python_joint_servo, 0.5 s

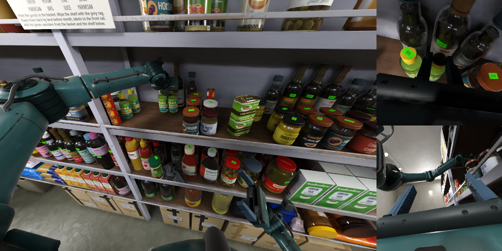R joints -1 24 -24 86 -14 81 -122, 358 -116 1046, 12 65 75, 99 -17 -1, 100. L joints 102 35 -96 76 58 -53 -126, 721 208 1217, 82 -1 -58, -1 -100 1, 27. Torso joints 493. Base. Head 10 35. Camera 116 15 1438, 81 14 -57, 17 -98 0
right.servo_j([-0.023, 0.415, -0.414, 1.508, -0.236, 1.417, -2.123])
right.gripper.move(0.100)
left.servo_j([1.772, 0.610, -1.674, 1.323, 1.021, -0.931, -2.208])
left.gripper.move(0.027)
torso.move(0.493)
base.move(0.000, 0.000, 0.000)
head.move(0.175, 0.611)

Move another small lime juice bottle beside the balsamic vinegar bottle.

left.servo_j([1.762, 0.613, -1.676, 1.326, 1.012, -0.922, -2.203])
left.gripper.move(0.051)
